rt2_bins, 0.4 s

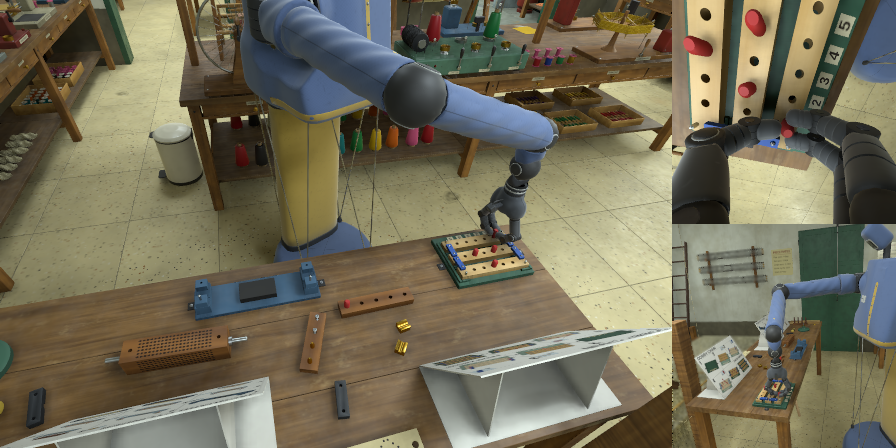R 742 131 48, 0 1 -100, -97 22 0, 3, tips 0 -14 158, 15 11 160, -15 12 160. Base. Camera 1098 -800 880, -57 45 -68, 60 80 2

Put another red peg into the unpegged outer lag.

0 128 128 121 128 128 128 255 128 128 128 128 128 128 128 128 128 128 128 128
